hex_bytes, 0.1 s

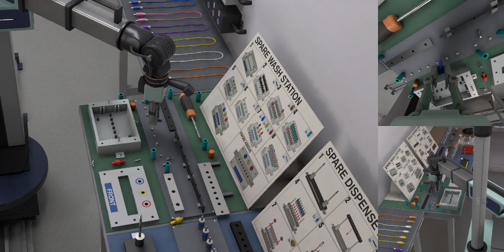R -6 1070 1238, -1 100 0, -16 0 -99, 14. Base. Camera 1137, 6 66 75, 100 -9 0

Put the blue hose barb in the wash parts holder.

823808873800800800E9D800800800
